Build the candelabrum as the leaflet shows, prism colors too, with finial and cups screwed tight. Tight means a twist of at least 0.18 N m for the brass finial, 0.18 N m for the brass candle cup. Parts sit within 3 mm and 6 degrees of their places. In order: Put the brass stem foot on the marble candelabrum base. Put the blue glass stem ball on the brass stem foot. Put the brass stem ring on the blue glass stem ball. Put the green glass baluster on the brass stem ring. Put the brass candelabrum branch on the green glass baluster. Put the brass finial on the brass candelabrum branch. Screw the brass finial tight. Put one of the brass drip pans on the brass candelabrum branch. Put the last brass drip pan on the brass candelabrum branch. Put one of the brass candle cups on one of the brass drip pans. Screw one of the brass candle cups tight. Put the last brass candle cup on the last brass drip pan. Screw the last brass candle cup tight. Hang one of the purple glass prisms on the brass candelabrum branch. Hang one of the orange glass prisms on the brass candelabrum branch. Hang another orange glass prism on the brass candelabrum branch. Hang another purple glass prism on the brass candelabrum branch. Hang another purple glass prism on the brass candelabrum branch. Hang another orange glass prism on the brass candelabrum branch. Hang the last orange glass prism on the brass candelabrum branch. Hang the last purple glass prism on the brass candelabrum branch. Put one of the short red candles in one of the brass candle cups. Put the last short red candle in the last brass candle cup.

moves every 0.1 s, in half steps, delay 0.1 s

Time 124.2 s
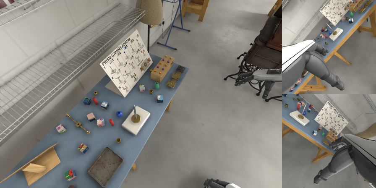C556 R623630342500600500423500564096t515488623i521606624m504606625e711604324 L569641244500600500577500436096t515512623i521394624m504394625e549607167

hold
Lm500502500
Li498500500m500519499
Li496500500m500544485
Li495500500m501556462
Lm502543456
Li498500500m502519468
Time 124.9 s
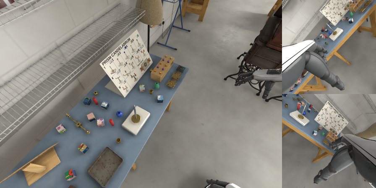C556 R623630342500600500423500564096t515488623i521606624m504606625e711604324 L569641244500600500577500436076t515512623i517395624m505446601e549607167

hold
Lm500502493
Lm500500495
Lm500500496e510520500
Le527550498
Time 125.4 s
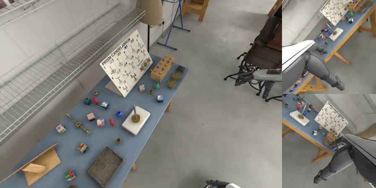C556 R623630342500600500423500564096t515488623i521606624m504606625e711604324 L569641244500600500577500436072t515512623i516395624m506457575e549607167

Le540570501
Le548574504
Le554574507
Le561572510
Le567568513
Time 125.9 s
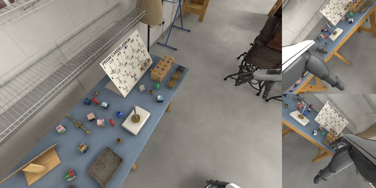C556 R623630342500600500423500564096t515488623i521606624m504606625e711604324 L569641244501600500577500436072t515512623i516394624m506456574e559623167

Le570562518
Le574556521
Le579552526
Le559534520
hold
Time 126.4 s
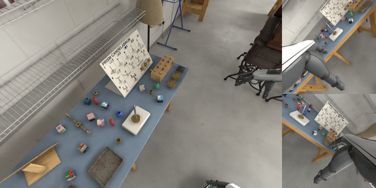C556 R623630342500600500423500564096t515488623i521606624m504606625e711604324 L569641244501600500577499436072t515512623i516394624m506456574e578639172

hold
hold
L482510485t500495501i500505501
L463524467t500489501i500511501
L444536448t500489501i500512501
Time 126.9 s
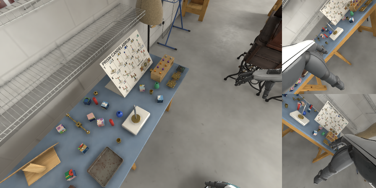C556 R623630342500600500423500564096t515488623i521606624m504606625e711604324 L567643242500600500577500436067t515510624i516398625m506456574e581641172

L431542438t500489500i499513496
L424546432500502502500t500490495i499513488
L425548430t500488487i500508490
L432544424t500492489i500503492
L439538417t499498495i500502495
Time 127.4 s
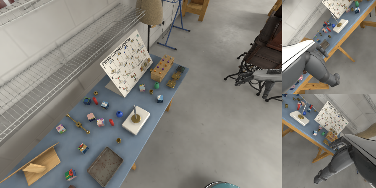C556 R623630342500600500423500564096t515488623i521606624m504606625e711604324 L549654225500600500576500435038t516490617i515418615m506456574e580639147

L455530407498500502500t500499497i500502498
L469522397t500496498i500504499m500500499
L486512390t500498496i500500499m500500499
L499504388t500499500i500502499
L509500390t500497500i501504498m500500498e566446410
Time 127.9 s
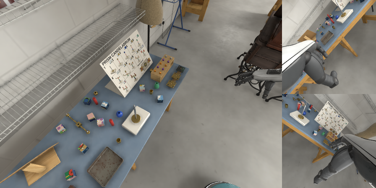C556 R623630342500600500423500564096t515488623i521606624m504606625e711604324 L540660198499600499576500435033t515486611i515421611m506456574e587628120

L512498391t500500498i500499499m500500501e580452422
L513496389498500502500e588454434
L513496387e590452446
L511498386e592456459
L511496386498500500500e596478482
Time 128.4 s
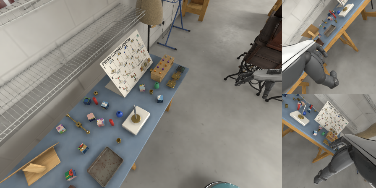C556 R623630342500600500423500564096t515488623i521606624m504606625e711605324 L544659169498600499576501435033t515486609i515420610m506456574e608615101

L511496386e597506504
L513496389498502502500e587524523
L512498393e572532530
L511498398e551532533
L510500417e529520521
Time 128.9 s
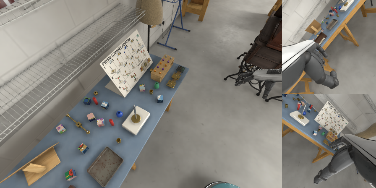C556 R623630342500600500423500564096t515488623i521606624m504606625e711604324 L547658140497600498575501434033t515487609i515420610m506456574e632616102

L508498441e514512513
L503500468e505508507
L500500490498500500500
hold
hold
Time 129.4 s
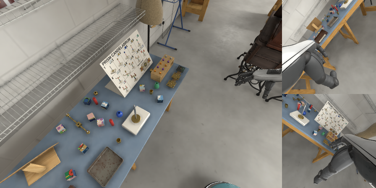C556 R623630342500600500423500564096t515488623i521606624m504606625e711604324 L549658129497600498575501434033t515487609i515420610m506456574e636619106

hold
B502501499
B507504495
B514507488
B521511482
B529515477
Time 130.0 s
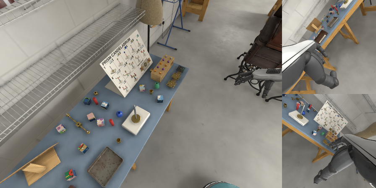C556 R622630343500600500425500566096t515488623i521606624m504606625e710604324 L544658132497600498574500433033t515487609i515420610m506456574e631619107

B536518471
B542521466
B547523462
B551525458
B555527455
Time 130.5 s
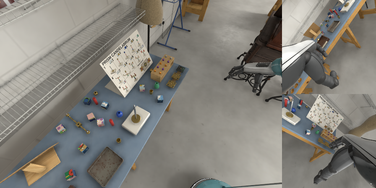C556 R616630353500600500433500574096t515488623i521606624m504606625e702604324 L514658152497600498566500424033t515487609i515420610m506456574e598619117

B559528453
B561529451
B562530450
B563530449
B562530450
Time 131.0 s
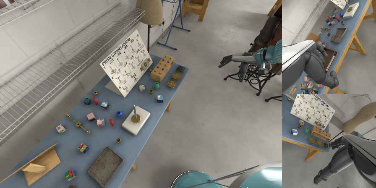C556 R610630370500600500447500585096t515488623i521606624m504606625e688604325 L473658191497600498551500414033t515487609i515420610m506456574e548619141

B560529451
B558528453
B555527455
B551525459
B546522463
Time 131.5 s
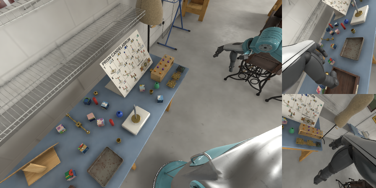C556 R606630387500600500464500593096t515488623i521606624m504606625e675604330 L439658237497600499534500406033t515487609i515420610m506456574e504619174

B540520467
B534517472
B528514477
B521511483
L502498498 B513507489
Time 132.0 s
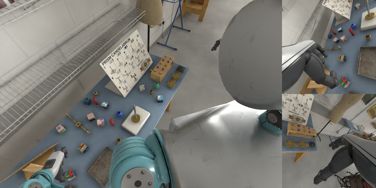C556 R606630399500600500475500597096t515488623i521606624m504606625e668604334 L422658270497600499522500403033t515487609i515420610m506456574e479619200

B506503495
hold
hold
hold
hold
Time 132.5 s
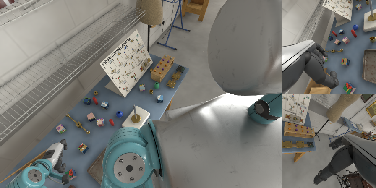C556 R606630401500600500477500597096t515488623i521606624m504606625e666604334 L419658276496600499520500402033t515487609i515420610m506456574e475619204

hold
hold
hold
R500506500 L500506500
R500518500e498522502 L500516500e498510498
R500532500e497542504 L500530500e496520497
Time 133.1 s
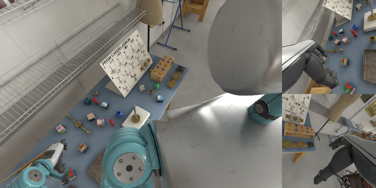C556 R606631401500600500477500597096t515488623i521606624m504606625e666605334 L419658276496600500520500402033t515487609i515420610m506456574e475619204

R500544502e497554504 L500542502e498532498
R500552502e498554502 L500552502e502536500
R500556500e500554500 L500556500e504538503
R500552500e500550502 L500552498e504538503
R500546500e501548504 L500546500e502536502
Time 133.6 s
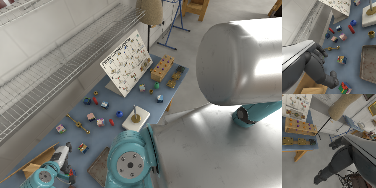C556 R606644401500600500477500597096t515488623i521606624m504606625e666617335 L419671276496600499520500402033t515487609i515420610m506456574e475627204

R500546500498500500500e501548504 L500546500e502536502
R500544500e501546504 L500544500498500500500e501536504
R500542500e501544504 L500542500e503534505
R500540500e501542504 L500538500500500500500e504532503
R500540500e504544503 L500540500e506532503
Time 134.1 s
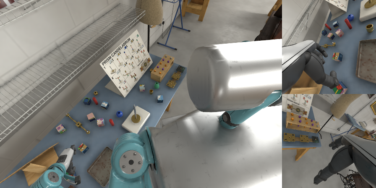C556 R606655401500600499477501597096t515488623i521606624m504606625e666630336 L419683276497600499520499402033t515487609i515420610m506456574e476637205

R500540500e504544503 L500542500e506532503
R500538500e504542503 L500540500e506532503
R500532500e503540505 L500532498e504528503
R500520500502500500500e503534507 L500520500e502522500
R500506498 L500508500502500500500e502510498
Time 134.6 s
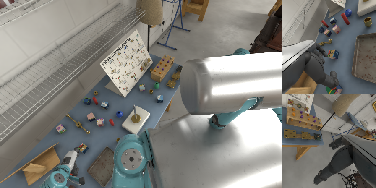C556 R606665401500600499477501597096t515488623i521606624m504606625e667641337 L419692276497600499520500402033t515487609i515420610m506456574e477645206

L500502500
R500498500
hold
hold
L483504483e501512506
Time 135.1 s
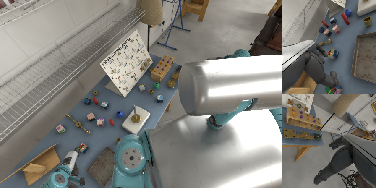C556 R606665401500600500477500597096t515488623i521606624m504606625e667643337 L419693276496600500520501402033t515487609i515420610m506456574e477646206

L466506464e500520512
L448510447e490512510
L436512436498500502500e479500507
L429512429
L427512429500500502500
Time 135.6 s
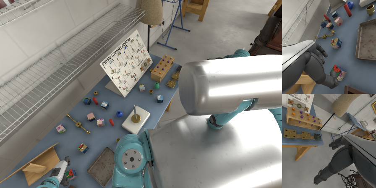C556 R606665401500600500477500597096t515488623i521606624m504606625e667643337 L407695264496600499520500402033t515487609i515420610m506456574e475648208

L429512427
L429512427
L430516431498500502500
L437520439
L455528456
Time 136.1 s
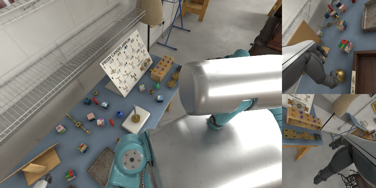C556 R606665401500600500477500597096t515488623i521606624m504606625e667643337 L389699245495600500520501402033t515487609i515420610m506456574e464646211

L476532476
L491524490
hold
hold
hold
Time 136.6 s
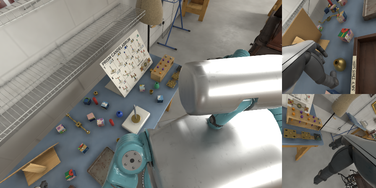C556 R606665401500600500477500597096t515488623i521606624m504606625e667643337 L385703240495600499520500402033t515487609i515420610m506456574e458647214

L500504500
L502508502
L503510505
L503510505
L504510503
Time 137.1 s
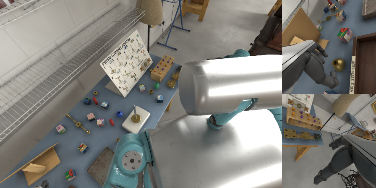C556 R606665401500600500477500597096t515488623i521606624m504606625e667643337 L385705241495600499520500402033t515487609i515420610m506456574e458647215

L504512503
L502512502
L502510502
L504510503
L504512503
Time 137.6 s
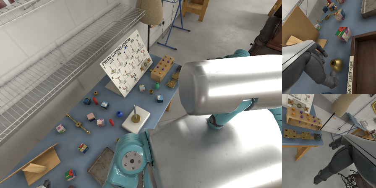C556 R606665401500600500477500597096t515488623i521606624m504606625e667643337 L386708241495600499520500402033t515487609i515420610m506456574e459649215

L502512502
L502512502
L502512502
L502512500
L500512500
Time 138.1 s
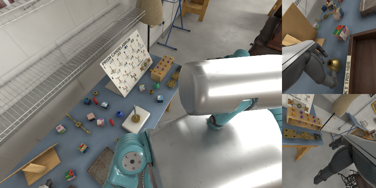C556 R606665401500600500477500597096t515488623i521606624m504606625e667643337 L386711242495600499520500402033t515487609i515420610m506456574e459650216

L500512502
L500510502
L500508500
L500508500
L500510500
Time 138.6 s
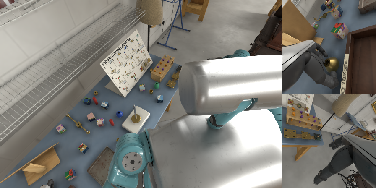C556 R606665401500600500477500597096t515488623i521606624m504606625e667643337 L386714242495600499520500402033t515487609i515420610m506456574e459651217

L500510500
L500510500
L500500500
L500498498
L500500498
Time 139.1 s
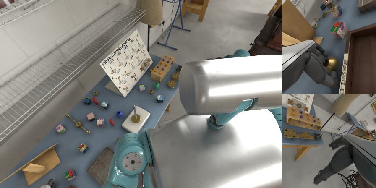C556 R606665401500600500477500597096t515488623i521606624m504606625e667643337 L386715242495600499520500402033t515487609i515420610m506457574e459652218

Lm500500501
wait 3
L502502498 B499501499
L506502499 B497502497
L509502497500498500500 B496504495
L511502496500496500500 B494505493
